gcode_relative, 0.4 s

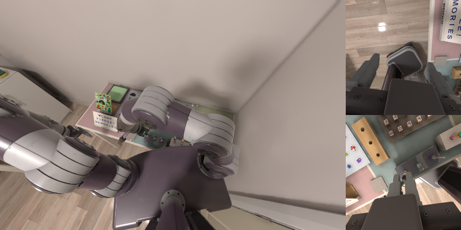R 306 114 183, 22 -21 -95, -71 -71 -1, 12. L 263 445 235, 0 1 -100, 74 -68 0, 94. Base. Camera 7 -7 862, 49 -8 -87, -15 -99 0

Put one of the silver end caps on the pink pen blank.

T1 G91 G1 X-0.9 Y0.2 Z-3.9 A0.0 B0.0 C0.0 S0.0
